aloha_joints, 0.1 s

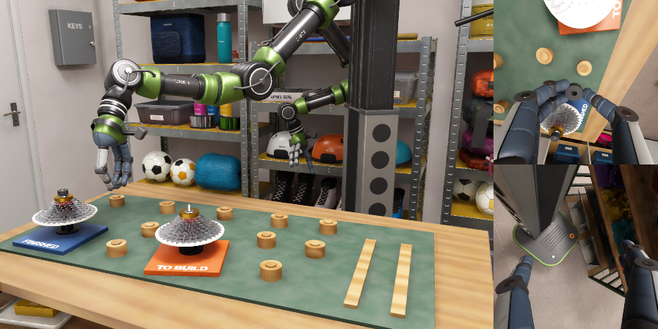R joints 2 -48 121 0 -99 -62, 92 -143 908, -4 56 -82, 63 66 42, 126, tips 0 -75 146, 12 74 147, -12 74 147. L joints 26 42 57 -28 -71 -133, 667 561 1075, 1 -1 -100, 33 94 -1, 18, tips 0 17 145, 12 -18 147, -12 -17 146. Torso joints 792. Base. Camera 427 1541 1352, -6 -97 -24, -100 7 -2
[0.458, 0.738, 0.997, -0.481, -1.237, -2.320, 0.14, 0.000, 0.017, 0.145, 0.012, -0.018, 0.147, -0.012, -0.017, 0.146, 0.040, -0.836, 2.120, -0.005, -1.735, -1.082, 1.00, 0.000, -0.075, 0.146, 0.012, 0.074, 0.147, -0.012, 0.074, 0.147, 0.792, 0.000, 0.000, 0.000]

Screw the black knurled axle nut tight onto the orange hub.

[0.477, 0.700, 1.065, -0.571, -1.379, -2.130, 0.02, 0.000, 0.012, 0.143, 0.012, -0.013, 0.145, -0.012, -0.013, 0.145, 0.041, -0.836, 2.120, -0.005, -1.735, -1.083, 1.00, 0.000, -0.075, 0.146, 0.012, 0.074, 0.147, -0.012, 0.074, 0.147, 0.792, 0.000, 0.000, 0.000]
